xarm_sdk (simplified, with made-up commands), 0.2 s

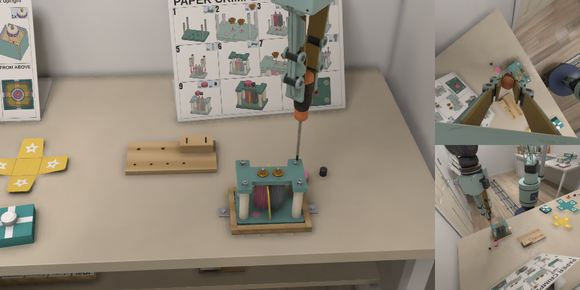R 558 -700 288, 0 0 -100, -74 67 0, 30. Base. Camera -322 -510 869, 77 -3 -63, -5 -100 0
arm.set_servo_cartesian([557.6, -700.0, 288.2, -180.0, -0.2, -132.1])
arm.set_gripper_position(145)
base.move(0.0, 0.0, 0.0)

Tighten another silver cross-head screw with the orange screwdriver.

arm.set_servo_cartesian([557.6, -700.0, 282.2, -180.2, -0.2, -136.6])
arm.set_gripper_position(108)
base.move(-0.1, 0.0, 0.0)
